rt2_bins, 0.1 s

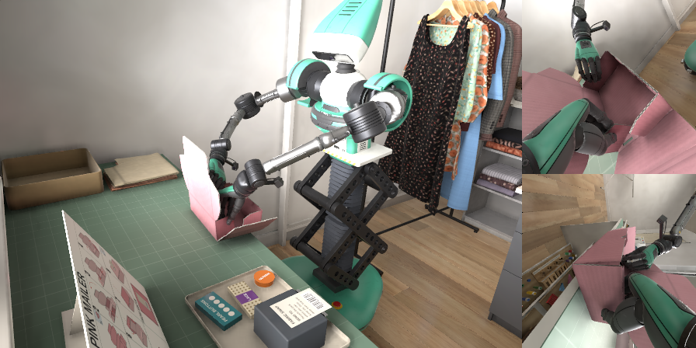R 577 -101 806, 73 9 -68, -4 100 9, 4, tips 15 38 123, 21 57 123, 5 57 126, -12 58 121, -27 57 109. L 600 116 819, 27 -1 -96, 6 100 1, 0, tips 16 -41 124, 22 -54 126, 3 -50 124, -12 -47 121, -28 -49 109. Base. Camera 1115 1079 1440, -51 -77 -39, -84 54 3

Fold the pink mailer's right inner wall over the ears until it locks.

0 128 128 126 126 128 128 254 127 125 131 128 130 129 128 130 129 128 128 128 128 128 128 128 128 128 128 128 128 255 128 128 128 128 128 128 128 128 128 128 128 128 128 128 128 128 128 128
